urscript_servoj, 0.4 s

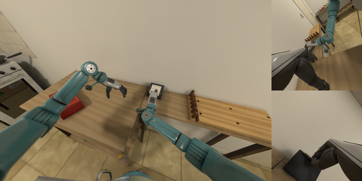R joints 38 3 -61 60 -72 -69 108, 626 -95 81, 83 -26 -50, 47 -15 87, 0, tips 15 37 125, 21 51 126, 4 52 125. L joints 53 31 -35 87 76 -87 -43, 509 161 158, 0 0 -100, -20 98 0, 84, tips 15 3 125, 21 -96 126, 4 -96 125. Torso joints 381. Base. Camera 126 7 582, 72 6 -69, 8 -100 0
servoj([0.6554, 0.0545, -1.0713, 1.0394, -1.2621, -1.1959, 1.8783]) # right
rq_move(255) # right
set_thumb([0.015, 0.037, 0.125]) # right
set_index([0.021, 0.051, 0.126]) # right
set_middle([0.004, 0.052, 0.125]) # right
servoj([0.9209, 0.5325, -0.6060, 1.5156, 1.3331, -1.5123, -0.7575]) # left
rq_move(32) # left
set_thumb([0.015, 0.003, 0.125]) # left
set_index([0.021, -0.096, 0.126]) # left
set_middle([0.004, -0.096, 0.125]) # left
set_torso([0.381])
set_base([0.000, 0.000, 0.0000])

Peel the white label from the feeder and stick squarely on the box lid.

servoj([0.6762, 0.0853, -1.0298, 1.1501, -1.2063, -1.1766, 1.7614]) # right
set_thumb([0.017, 0.052, 0.119]) # right
set_index([0.020, 0.040, 0.121]) # right
set_middle([0.004, 0.047, 0.123]) # right
servoj([0.9205, 0.5331, -0.6056, 1.5168, 1.3333, -1.5124, -0.7569]) # left
rq_move(33) # left
set_middle([0.004, -0.097, 0.125]) # left
